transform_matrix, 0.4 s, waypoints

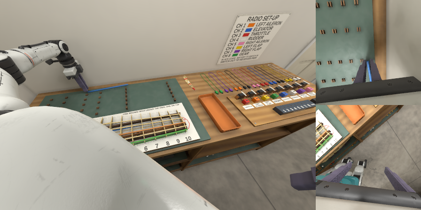R 296 -225 269, 0 0 -100, 0 -100 0, 128. L 315 751 45, 0 0 -100, 62 79 0, 15. Base. Head 34 49. Camera 135 44 502, 55 37 -75, 56 -83 0
right matrix: 1.000 0.001 0.000 0.296 0.001 -1.000 0.004 -0.225 0.000 -0.004 -1.000 0.269; gripper: 0.128
left matrix: -0.787 0.617 0.001 0.315 0.617 0.787 0.001 0.751 0.000 0.001 -1.000 0.045; gripper: 0.015
base: 0.000 0.000 0.000
head: 0.598 0.849

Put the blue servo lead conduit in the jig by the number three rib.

right matrix: 1.000 0.000 0.000 0.296 0.000 -1.000 0.004 -0.225 0.000 -0.004 -1.000 0.269
left matrix: -0.787 0.617 0.002 0.315 0.617 0.787 0.000 0.751 -0.002 0.002 -1.000 0.024
